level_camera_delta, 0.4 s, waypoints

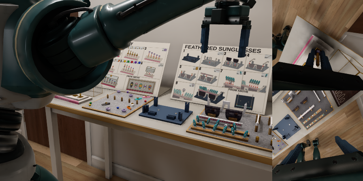R 248 80 680, 0 100 0, 61 0 -79, 110. L -388 341 1168, 0 100 0, 20 0 98, 19. Base. Camera 376, 0 28 96, 100 -1 0

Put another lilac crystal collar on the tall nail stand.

L500497500500500500515 B500500500
